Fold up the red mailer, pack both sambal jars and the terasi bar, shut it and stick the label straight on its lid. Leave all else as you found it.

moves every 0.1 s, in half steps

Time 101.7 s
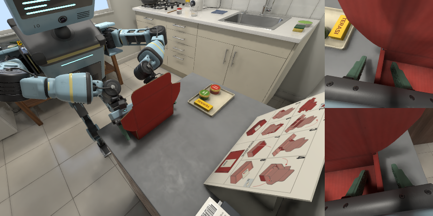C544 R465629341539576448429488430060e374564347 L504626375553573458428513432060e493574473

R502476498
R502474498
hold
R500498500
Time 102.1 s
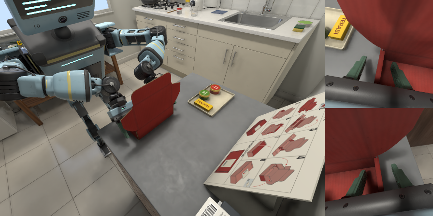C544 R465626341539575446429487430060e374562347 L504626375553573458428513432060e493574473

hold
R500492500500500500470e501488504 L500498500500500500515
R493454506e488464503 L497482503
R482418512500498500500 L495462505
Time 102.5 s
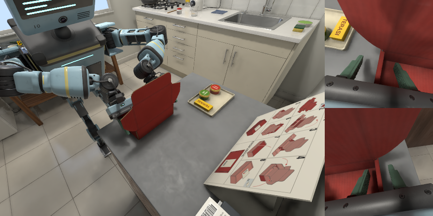C544 R464619341540574446430487430038e373558348 L503624376553573458428513432075e493573473

R461414509500486502500 L493452508500502500500
R441432501503474505500 L494452510
R431454495504466507500 L495458513
R431470493504464509500e405478459 L496460517500498502500
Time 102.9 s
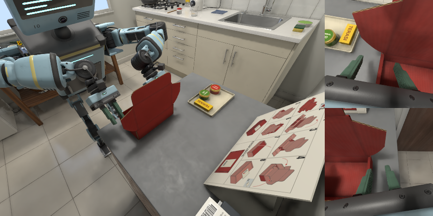C544 R451606342547577456446486417030e357550341 L502614378553573457428513432075e493569476

R435476492506462509500e408486465 L502464526501498504500
R441476493506462509500 L503470534503498505500
R451476492504464507500 L503478540503498505500
R459476491504464507500 L506482544503496505500
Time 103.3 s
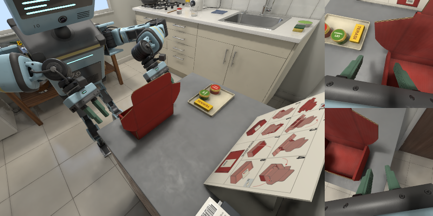C544 R439601340552581473472487405030e339548334 L503607386551576460429511431075e494566482

R465474491506464509500 L508486543503496505500e502486538
R472474492506462509500 L506486544503498505500
R477474491504462509500 L508486545504496507500
R480474492504464509500 L510488545504494509500
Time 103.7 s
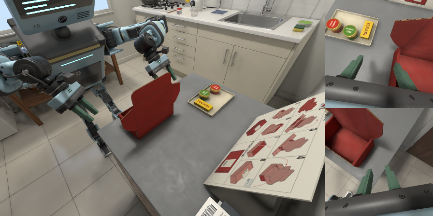C544 R433594339552585491500490401030e329550331 L505604396548579463430510429075e494564491

R482474492504464507500 L511490541505494513500
R484476491504462507500 L510492537505494515500
R484474491504462509500 L511494530507494513500
R484474493504464509500e504500501 L512498526507492513500
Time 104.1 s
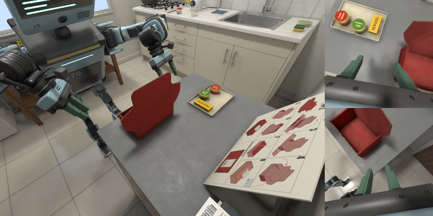C544 R429588337546588508528494404030e328553330 L507603403542585469433506426075e495563497

R484476493506464507500e511498502 L511500522507492515500
R486474491506462507500 L510500518507492515500
R486474491504462507500 L509500514505494513500
R484474493504464509500 L509502512505494513500
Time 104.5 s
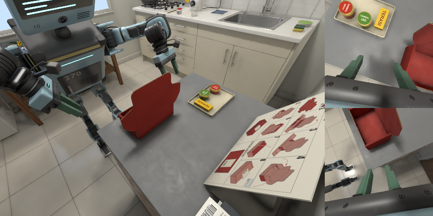C544 R426583335537590523554499416030e331553331 L510603407534591475437502423075e495564498

R482474494504464509500 L509504514507492515500
R485476495504466507500 L508504510507492513500
R491486496503478503500 L505502505504496507500
hold
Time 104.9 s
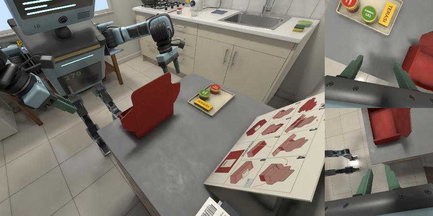C544 R423578334528590532570504429030e337553332 L511603409528594480440501420075e495564497

hold
hold
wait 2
B503502500
B510508500
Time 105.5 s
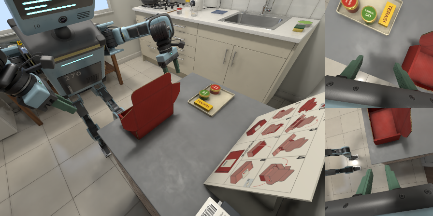C544 R424578334528590532570504429030e337553332 L511603409528594480440501420075e495564497

B521516500
B531523499
B538528499
B541530499
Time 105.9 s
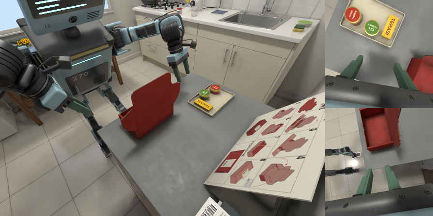C544 R439578331528590532570504428030e352553329 L526603406528594480440501420075e510564494

B540529499
B535526499
B527520500
B517513500
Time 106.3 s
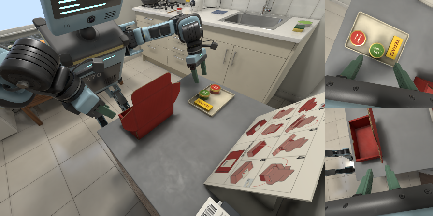C544 R458579327528591532570504428030e370553325 L546604402528594480439501420075e529564490

B507505500
L494496501
hold
hold
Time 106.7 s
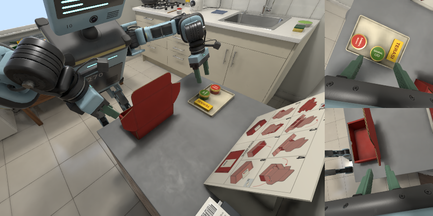C544 R459578327528590532570504428030e373553325 L547603402528594480439501420075e531564489

hold
hold
hold
L502506500
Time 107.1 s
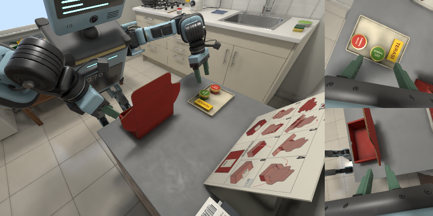C544 R459578327528591532570504428030e372553325 L547603402528594480439501420075e531564489

L513540493
L526576486498500502500
L526586486
L518578490498498500500
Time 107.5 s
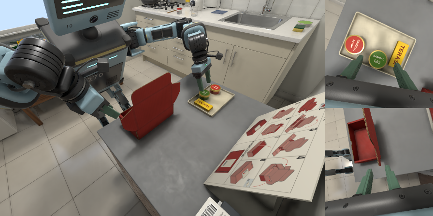C544 R459578327528591532570504428030e373553325 L551616399527594479439500420075e532570488

L511564494e502518500
L505552497
L502528498
L500510500
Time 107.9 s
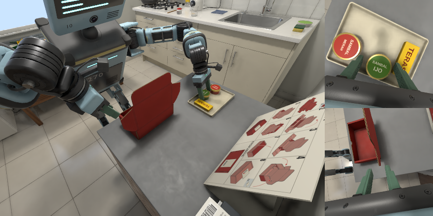C544 R459578327528591532570504428030e373553325 L553627398527594479440499420075e532573487

hold
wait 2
L500502500500500500472
hold
hold
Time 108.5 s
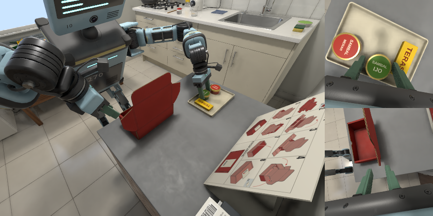C544 R459578327528591532570504428030e373553325 L553627398527594478440499420058e532573488

hold
hold
hold
L498494502
L495454507
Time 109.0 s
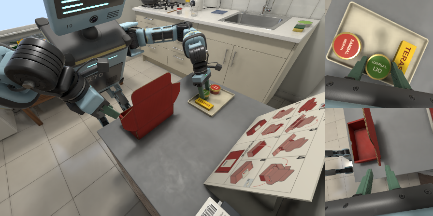C544 R459578327528591532570504428030e373553325 L552626399527594479440499420056e532573488

L492410508
L486388511
L486396511e493456506
L493436508500502502500
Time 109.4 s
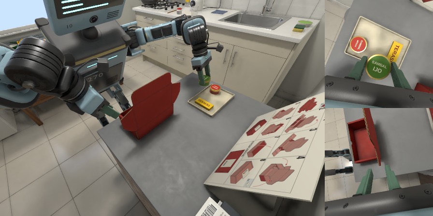C544 R459578327528590532570504428030e373553325 L550604401528594478440499420056e531565490

hold
L502500500500500500500
hold
L492500500
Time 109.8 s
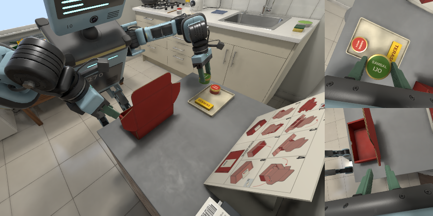C544 R459578327528591532570504428030e373553325 L550604401527594478440499420056e531564490

L457500501500502500500
L421498503500504500500
L402498501500506500500
L401498495500506500500
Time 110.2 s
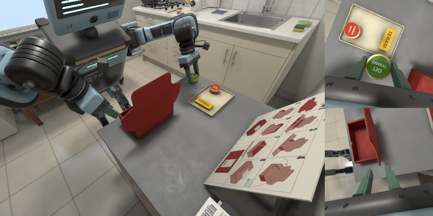C544 R459578327528591532570504428030e373553325 L533603402526594477437499422056e531564490

L404500480502506500500e497482466
L406502465502506500500e495478450
L413502449500506502500e492480434
L421502438500506502500
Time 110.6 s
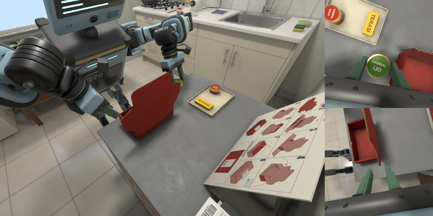C544 R459578327528591532570504428030e373553325 L513604393525594477434499425056e530560479

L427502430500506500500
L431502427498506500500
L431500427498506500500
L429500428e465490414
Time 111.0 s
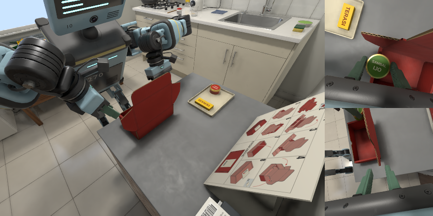C544 R459578327528591532570504428030e373553325 L497604378524594476431499428056e525558460

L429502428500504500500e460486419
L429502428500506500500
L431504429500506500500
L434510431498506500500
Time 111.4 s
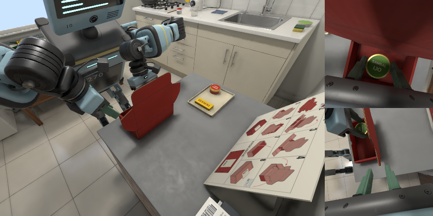C544 R459578327528591532570504428030e373553325 L482605362523594476428500430056e514556441

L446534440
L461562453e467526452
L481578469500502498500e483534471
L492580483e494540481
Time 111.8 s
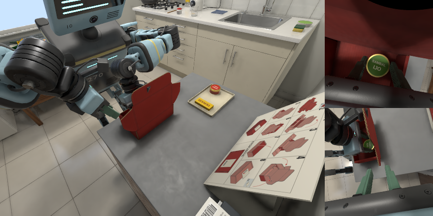C544 R459578327528591532570504428030e373553325 L474619353523594475427500432055e507562430

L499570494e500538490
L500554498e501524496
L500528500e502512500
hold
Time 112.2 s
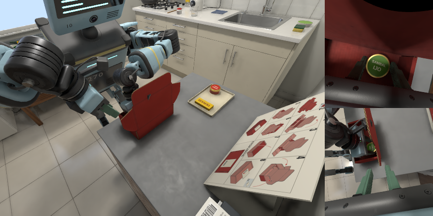C544 R459578327528591532570504428030e373553325 L474625352524593473427499432056e507566429

hold
hold
L500524500502500502512
hold
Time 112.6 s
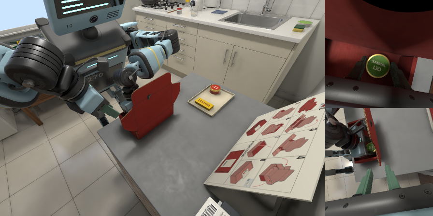C544 R459578327528591532570504428030e373553325 L474627353524594474427500432064e507567429

hold
L502502500
L501490504
L502452508
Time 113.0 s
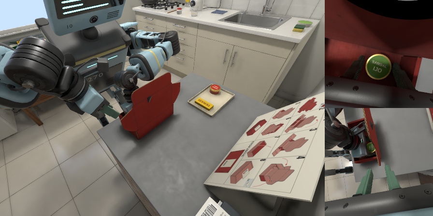C544 R459578327528591532570504428030e373553325 L474627353523594474427500432068e507568429

L507410513
L513396524500504502500e512448528
L524408536500508502500e522448542
L547442553500514500500
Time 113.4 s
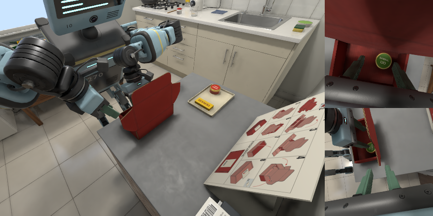C544 R459578327528590532570504428030e373553325 L479606359522594473424499435068e510558435

L565476570500522500500
L574492576500524502500
L576496577500526500500
L574498578502526500500e548514606
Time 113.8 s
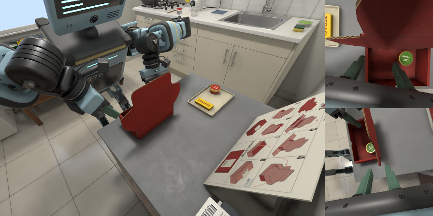C544 R459578327528590532570504428030e373553325 L495604375517594469413499451068e524559456

L574500578502526500500e538512608
L576500577500524500500
L576498577500524502500
L578498575502526502500
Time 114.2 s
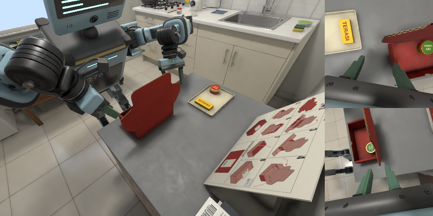C544 R459578327528590532570504428030e373553325 L512604392510594467405499468068e531564480

L579500571502528500500e505518597
L585500561500528500500
L591498552500528500500
L597500542500528500500
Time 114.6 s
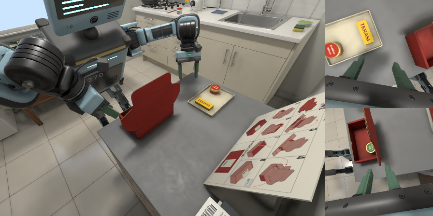C544 R459578327528590532570504428030e373553325 L531603405503594465401499489068e531568498

L602500535500530500500
L603500531500530500500
L602500527500530500500e500502498
L602500527500530500500e502494483
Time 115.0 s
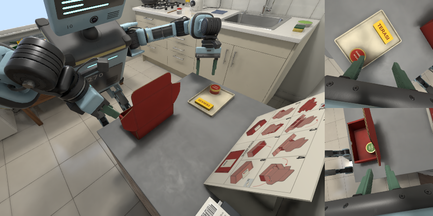C544 R459578327528591532570504428030e373553325 L554603411495594465401499511068e531571501

L595500524500528498500
L559502516500516498500
hold
hold
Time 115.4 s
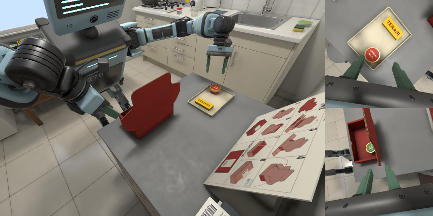C544 R459578327528591532570504428030e373553325 L565604414492594466402499521068e532571498

hold
hold
hold
L510542488500500500506
L517584476500500498500
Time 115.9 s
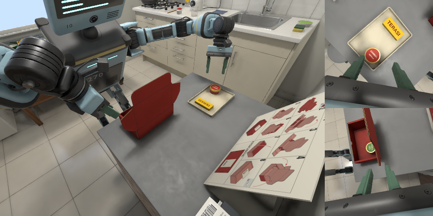C544 R459578327528591532570504428030e373553325 L565607413493594466402500521072e532572497

L519598473
L514586479
L508572488e502520489
L503556497
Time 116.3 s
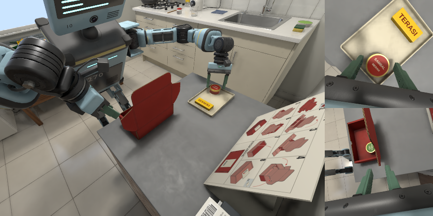C544 R459578327528591532570504428030e373553325 L568626408493594466402500521074e532579494

L502532500
hold
hold
hold
L500498500500498500500
